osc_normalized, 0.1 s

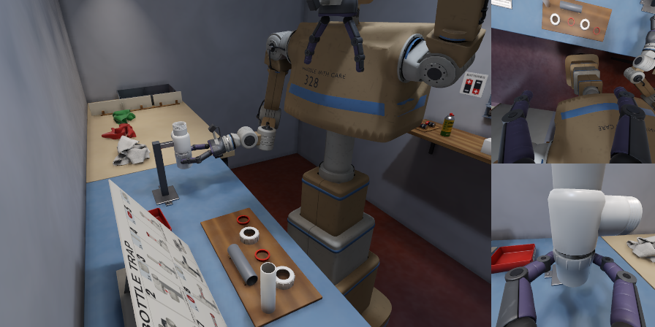R 457 -311 128, 91 -38 -18, -39 -92 0, 50, tips 0 -32 145, 0 34 146. L 254 127 471, 0 0 -100, 0 -100 0, 126, tips 0 75 146, 0 -74 147. Base. Camera 862 591 592, -53 -71 -46, -79 61 -3

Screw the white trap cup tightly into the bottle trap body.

[-0.002, -0.007, 0.000, 0.011, 0.000, 0.194, 0.45, 0.000, 0.000, 0.000, 0.000, 0.000, 0.000, -0.003, -0.005, 0.001, 0.000, 0.000, 0.000, -1.00, 0.000, 0.000, 0.000, 0.000, 0.000, 0.000, 0.000, 0.000, 0.000]
